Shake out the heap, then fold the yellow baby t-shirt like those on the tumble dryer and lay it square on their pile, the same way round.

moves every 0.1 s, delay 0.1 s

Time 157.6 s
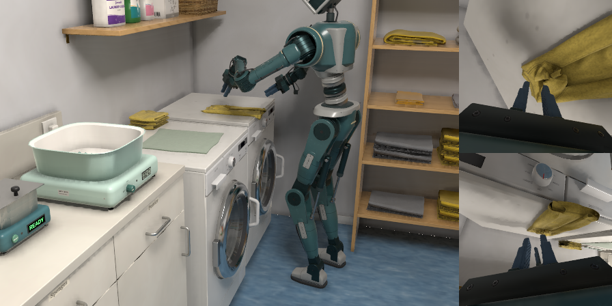C519 R549649946418556509510531406020e634594999 L494649944462585536542551425025e519613849

R494498511483509498503 L498500502506493496503
R493498511483509498500 L498500502505494496500
R493499512484509498500 L498500503505494495500
R493501512484509498500 L499499503505493495500
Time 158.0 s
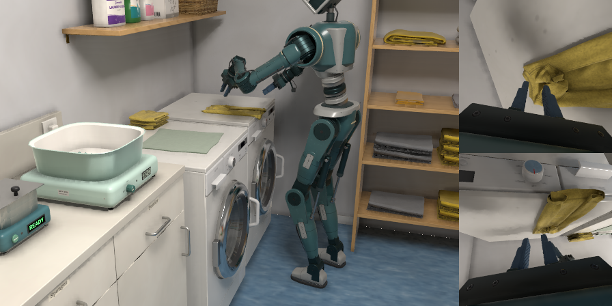C519 R546648951420560505498506400023e638592999 L493649945463584539552553434028e520614849

R493501512484509497500 L499499503505493495500
R492500512484510497500 L499499503505493495500
R492500512484511497500 L499500503505493494500
R492500512484510497500 L499501503505493494500
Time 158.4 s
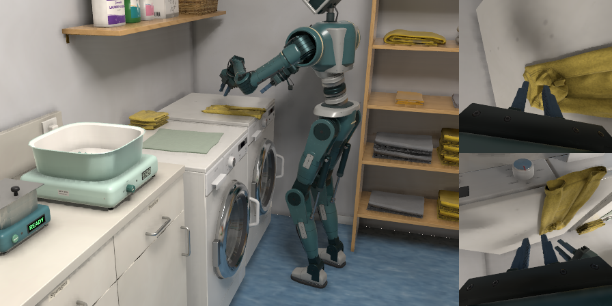C519 R543648957423563502484483403023e640591999 L493648946466584542562554443028e521616849

R492501512484510497500 L498501503504494494500
R491500512484511496500 L498500503504494494500
R492501512485511496503 L498499503504493495500
R491500512485511496500e496493501 L499501502504493494500
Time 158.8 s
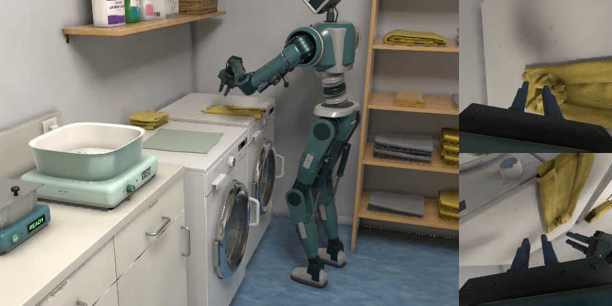C519 R540649962426567498469462413023e641589999 L492648947469584544572551453028e522617850

R491501513485511496500 L499501503504493494500
R490500512486511495500 L499501503504493494500
R490501512486511495500 L499501503504493493500
R490500512486512495500 L499500502504493493500
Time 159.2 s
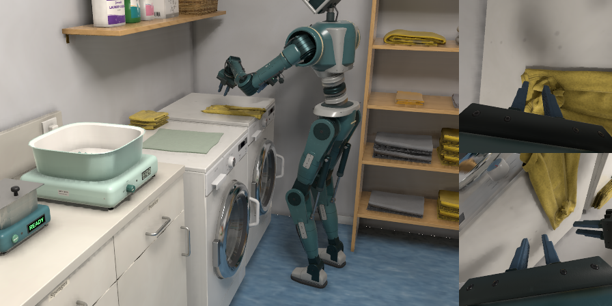C519 R536649967429570495453447429026e639587999 L491649948472585545581547463028e524617851

R491501513486512495500 L499501503503494493500
R490500513486512495500 L498501503503494493500
R490500513486512495503 L498501503503493493500
R489500512487513495500 L499501503503493493500
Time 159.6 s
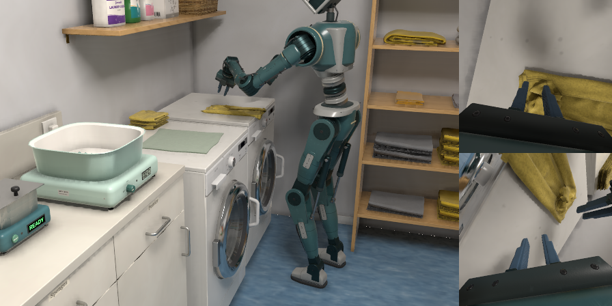C519 R532649972433574492439438451026e636586999 L491649950477585547588539473028e524618853

R489501513487513495500 L499501503503493493503
R489501513487513494500 L498501503502493493500
R489500514487513494500 L498501503502493492500
R488500513488513494500 L499501503502493492500
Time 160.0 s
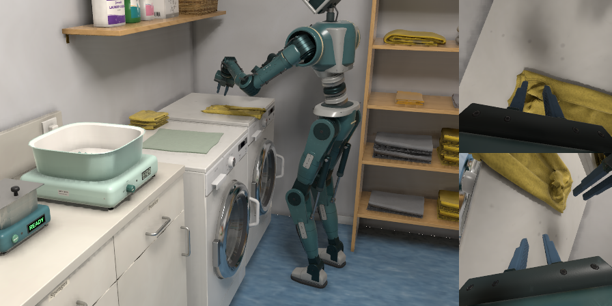C519 R527649978436576489427436476029e632586999 L490650951480586548594530484031e525618854

R488500513488513494500 L499502502502493493500
R488501513488514494500 L498502502502493493500
R488500513489514494500 L498502503501493492500
R490500510491511495500 L499501503501494493500
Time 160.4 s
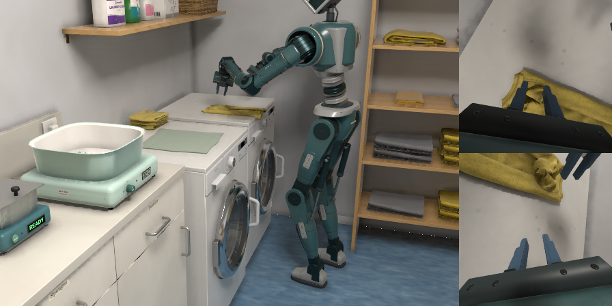C519 R522649984440579487420440502029e627586999 L490650952485586549598520495031e526618857

R493500508493508496500 L500500502501496495500
hold
R499500502 L500500500500499500500
R500500500500500500500
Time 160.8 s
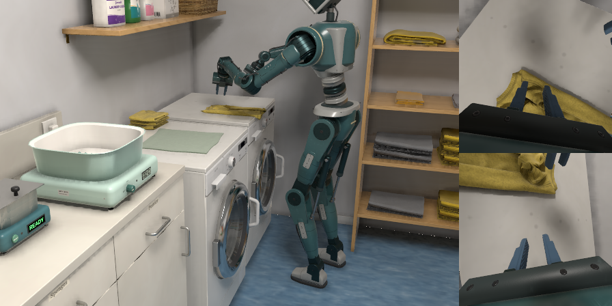C519 R519649987443581485418446518029e624587999 L490651953489587549599512501031e526618858

hold
B500500501
R500500500 B501499511
B503497528
